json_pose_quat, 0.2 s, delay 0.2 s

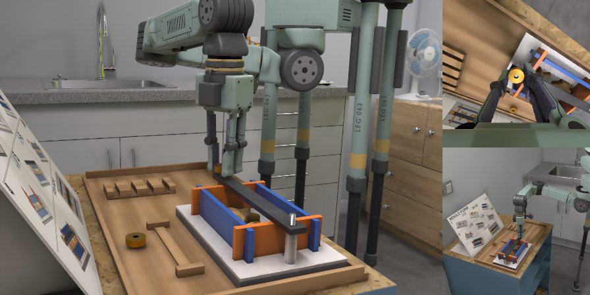R 690 96 899, 0 0 -100, 7 100 0, 28. Base. Camera 1311 523 1095, -80 -56 -22, -57 82 2
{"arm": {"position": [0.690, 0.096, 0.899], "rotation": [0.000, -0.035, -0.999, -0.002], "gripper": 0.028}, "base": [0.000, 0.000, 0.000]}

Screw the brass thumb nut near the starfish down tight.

{"arm": {"position": [0.689, 0.096, 0.899], "rotation": [0.000, -0.433, -0.902, -0.003], "gripper": 0.018}}
